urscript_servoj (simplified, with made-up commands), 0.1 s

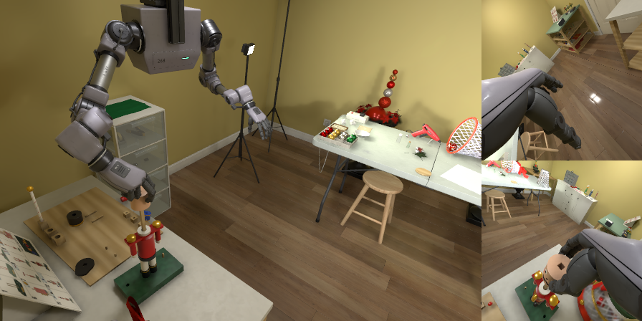R joints 35 37 75 67 -91 -32, 570 -435 369, -12 21 -97, 82 57 2, 46, tips 15 13 124, 23 74 126, 5 74 125, -12 43 55, -28 40 51. L joints -38 22 132 0 -52 15, 306 344 240, 10 12 -99, -99 6 -9, 96, tips 15 12 123, 26 -105 124, 5 -106 125, -16 -106 122, -40 -102 103. Torso joints 774. Base. Camera 1222 -704 898, -60 62 -51, 68 73 7
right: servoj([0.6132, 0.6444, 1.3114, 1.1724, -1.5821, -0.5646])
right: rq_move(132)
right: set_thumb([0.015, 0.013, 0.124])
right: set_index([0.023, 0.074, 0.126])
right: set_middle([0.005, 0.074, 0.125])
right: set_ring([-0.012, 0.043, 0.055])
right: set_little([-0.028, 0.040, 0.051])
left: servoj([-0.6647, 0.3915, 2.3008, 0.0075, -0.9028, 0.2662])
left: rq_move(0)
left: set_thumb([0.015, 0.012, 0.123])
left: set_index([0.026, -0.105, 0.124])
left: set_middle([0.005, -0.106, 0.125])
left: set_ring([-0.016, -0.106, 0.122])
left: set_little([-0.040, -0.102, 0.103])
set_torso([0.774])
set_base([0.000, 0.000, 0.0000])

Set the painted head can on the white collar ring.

right: servoj([0.6090, 0.6407, 1.3036, 1.1690, -1.5742, -0.5736])
right: rq_move(171)
right: set_thumb([0.017, 0.043, 0.118])
right: set_index([0.022, 0.059, 0.122])
right: set_middle([0.005, 0.059, 0.121])
right: set_ring([-0.012, 0.042, 0.056])
right: set_little([-0.027, 0.040, 0.051])
set_base([0.000, 0.000, -0.0001])
